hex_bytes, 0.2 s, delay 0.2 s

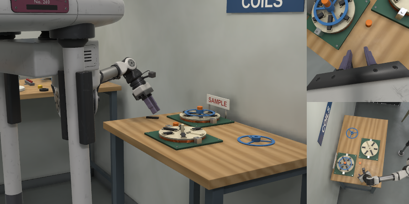R 8 391 1768, 55 82 -17, -28 -1 -96, 36. Base. Camera 441, 0 20 98, 100 0 0

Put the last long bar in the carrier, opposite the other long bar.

7A276A80C82980B7CBAB2800800800
